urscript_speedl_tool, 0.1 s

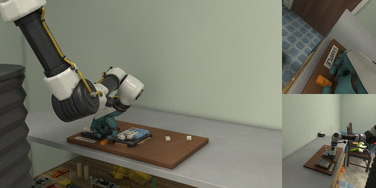R -132 453 1242, 0 100 0, -86 0 51, 14, tips 17 26 106, 17 68 107, 6 43 74, -10 40 66, -21 39 59. Base. Camera 485, 0 22 97, 100 1 0

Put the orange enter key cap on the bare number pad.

speedl(in_tool([0.001, 0.000, 0.005, 0.00, 0.00, 0.00]), a=5)
rq_move(216)
set_thumb([0.000, 0.000, 0.000])
set_index([0.000, 0.000, 0.000])
set_middle([0.000, 0.000, 0.000])
set_ring([0.000, 0.000, 0.000])
set_little([0.000, 0.000, 0.000])
set_base([0.000, 0.000, 0.00])
